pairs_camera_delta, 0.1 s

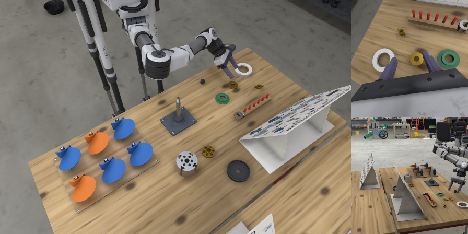R 293 -230 1214, 63 64 44, -41 75 -51, 68. Base. Camera 952, -1 -57 -82

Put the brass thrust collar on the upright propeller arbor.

position x=+5 y=+32 z=+14 rotation rx=-2.9 ry=+12.9 rz=+10.5 | base forward=+0 left=+0 turn_left=+0.0
